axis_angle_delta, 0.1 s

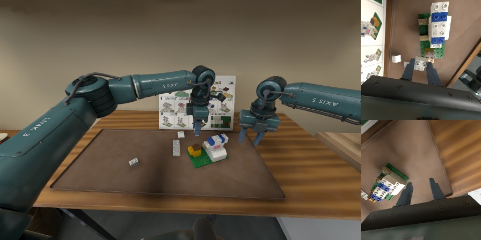R 491 -194 108, 0 -1 -100, -13 -99 1, 43. L 507 9 128, 1 2 -100, -98 -19 -1, 30. Base. Camera 117 14 441, 81 13 -57, 16 -99 0

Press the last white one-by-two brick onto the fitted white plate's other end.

right position: -0.8 -1.9 -2.5; rotation: 0.00 0.00 1.00 13.5
left position: -2.0 -3.6 0.9; rotation: 0.00 0.00 1.00 11.5; gripper: 0.0
